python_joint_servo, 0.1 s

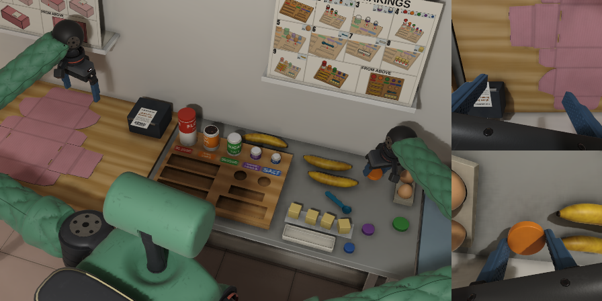R joints 112 51 -115 101 105 -62 1, 829 -260 52, 18 24 -95, -70 71 5, 51. L joints 83 95 -53 118 105 -115 27, 480 616 244, 0 0 -100, 0 100 0, 110. Torso joints 461. Camera -393 -442 1359, 58 35 -73, 52 -85 1
right.servo_j([1.960, 0.890, -2.014, 1.764, 1.828, -1.085, 0.015])
right.gripper.move(0.051)
left.servo_j([1.441, 1.657, -0.930, 2.061, 1.833, -2.008, 0.466])
left.gripper.move(0.110)
torso.move(0.461)

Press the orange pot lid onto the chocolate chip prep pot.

right.servo_j([1.970, 0.919, -1.998, 1.852, 1.831, -1.030, 0.077])
right.gripper.move(0.041)
left.servo_j([1.441, 1.655, -0.930, 2.058, 1.832, -2.009, 0.465])
torso.move(0.460)
